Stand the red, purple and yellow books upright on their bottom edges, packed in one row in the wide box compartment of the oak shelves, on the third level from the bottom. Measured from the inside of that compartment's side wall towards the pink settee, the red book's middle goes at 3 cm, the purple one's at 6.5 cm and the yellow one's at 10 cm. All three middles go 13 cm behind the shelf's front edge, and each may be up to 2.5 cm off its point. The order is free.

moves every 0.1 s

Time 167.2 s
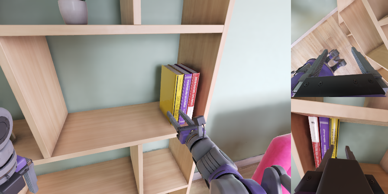C527 R527578375475498597403500475039e539563212 L425593296480598506526500597080e460561201 E485527

R501500493500499500540
R502500484500500500540
R502500470
R503500458
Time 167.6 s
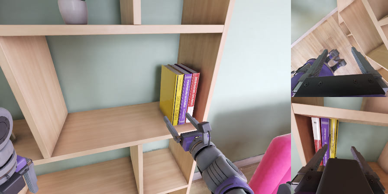C527 R528578368474498597403500474080e538565204 L425593296480598506526500597080e460561201 E485527

R504500454
R504500456
R502501467
R501500479
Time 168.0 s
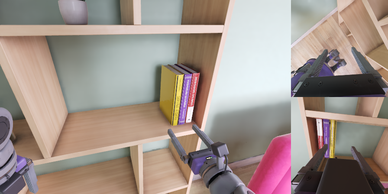C527 R529578349474498597403500474080e535573186 L425593296480598506526500597080e461562201 E485527

R501500491
hold
R500500500
hold
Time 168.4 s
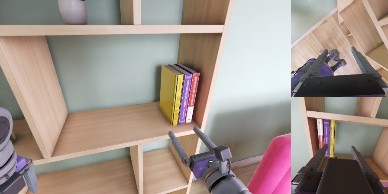C527 R529578347474498597403500474080e534574184 L425593296480598506526500597080e460561201 E485527

hold
hold
hold
hold
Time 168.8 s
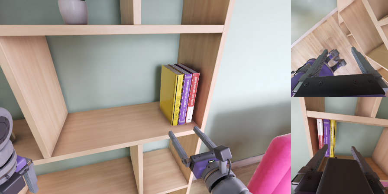C527 R529578347474498597403500474080e534574184 L425593296480598506526500597080e460561201 E485527

done
